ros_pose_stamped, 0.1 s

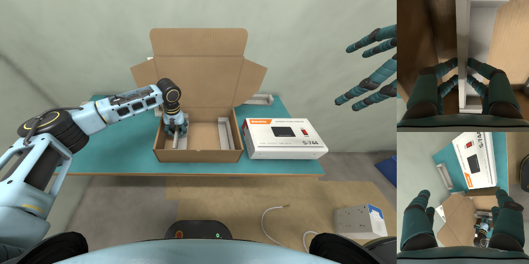R 402 -340 400, 50 0 -87, -82 34 -47, 112, tips 19 -66 131, 19 66 131, -19 66 131, -19 -66 131. L 509 100 64, -2 -1 -100, -1 -100 1, 9, tips 19 13 130, 19 -13 130, -19 -13 131, -19 13 130. Base. Head 0 51. Camera 128 0 546, 62 0 -78, 0 -100 0
right_pose: {position: {x: 0.4016, y: -0.3403, z: 0.4003}, orientation: {x: -0.554, y: 0.792, z: -0.148, w: 0.210}}
right_gripper: {position: 0.1117}
right_thumb: {thumb_x: 0.0186, thumb_y: -0.0659, thumb_z: 0.1311}
right_index: {index_x: 0.0186, index_y: 0.0658, index_z: 0.1312}
right_middle: {middle_x: -0.0186, middle_y: 0.0658, middle_z: 0.1312}
right_ring: {ring_x: -0.0186, ring_y: -0.0657, ring_z: 0.1312}
left_pose: {position: {x: 0.5092, y: 0.1001, z: 0.0637}, orientation: {x: 1.000, y: -0.005, z: -0.009, w: 0.004}}
left_gripper: {position: 0.0091}
left_thumb: {thumb_x: 0.0188, thumb_y: 0.0126, thumb_z: 0.1296}
left_index: {index_x: 0.0186, index_y: -0.0126, index_z: 0.1301}
left_middle: {middle_x: -0.0186, middle_y: -0.0125, middle_z: 0.1306}
left_ring: {ring_x: -0.0186, ring_y: 0.0126, ring_z: 0.1305}
base: {forward: 0.0000, left: 0.0000, turn_left: 0.000}
head: {pan: 0.004, tilt: 0.896}

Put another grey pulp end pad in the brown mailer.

right_pose: {position: {x: 0.4015, y: -0.3405, z: 0.4002}, orientation: {x: -0.554, y: 0.792, z: -0.148, w: 0.210}}
right_thumb: {thumb_x: 0.0186, thumb_y: -0.0658, thumb_z: 0.1312}
right_index: {index_x: 0.0186, index_y: 0.0657, index_z: 0.1312}
right_middle: {middle_x: -0.0186, middle_y: 0.0657, middle_z: 0.1312}
left_pose: {position: {x: 0.5081, y: 0.1007, z: 0.0351}, orientation: {x: 1.000, y: -0.006, z: -0.006, w: 0.006}}
left_gripper: {position: 0.0000}
left_thumb: {thumb_x: 0.0188, thumb_y: 0.0001, thumb_z: 0.1238}
left_index: {index_x: 0.0186, index_y: 0.0093, index_z: 0.1191}
left_middle: {middle_x: -0.0186, middle_y: 0.0114, middle_z: 0.1184}
left_ring: {ring_x: -0.0186, ring_y: -0.0107, ring_z: 0.1183}
base: {forward: 0.0000, left: -0.0001, turn_left: 0.001}
